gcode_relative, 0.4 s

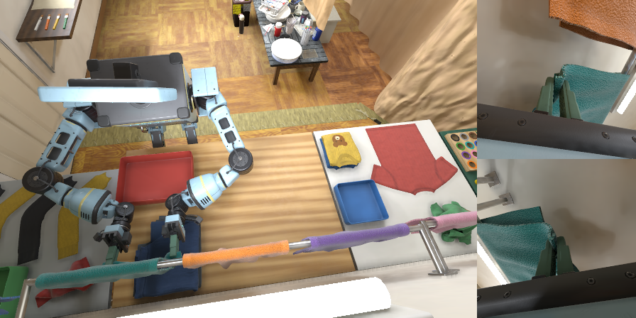R 711 -125 1023, 91 1 42, 42 0 -91, 5. L 706 81 1028, 91 2 41, -41 -1 91, 11. Base. Camera 773 268 1835, -43 8 -90, 15 99 2

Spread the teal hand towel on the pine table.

T1 G91 G1 X-44.4 Y-0.4 Z29.5 A0.2 B4.3 C0.1 S0.0
T2 G91 G1 X-41.8 Y0.6 Z27.6 A0.0 B4.2 C-0.1 S5.8
